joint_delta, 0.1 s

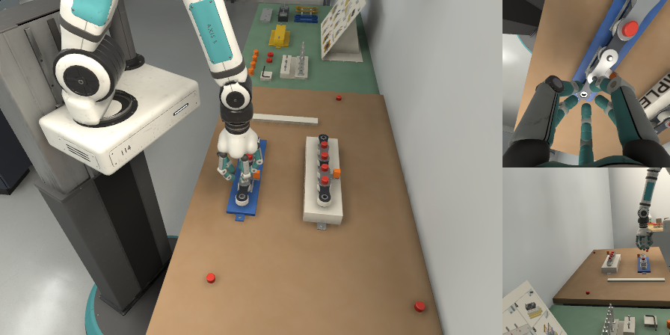R joints -32 19 145 1 16 32, 315 163 950, 0 0 -100, 100 0 0, 31, tips 0 -23 146, 22 -8 147, 14 19 147, -14 19 146, -22 -7 146. Torso joints 793. Base. Camera 711 -401 1620, -39 61 -69, 85 53 0

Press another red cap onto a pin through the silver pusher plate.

R592510506482485448501t500500500i500500500m500500500r500500500l500500500 B500500500
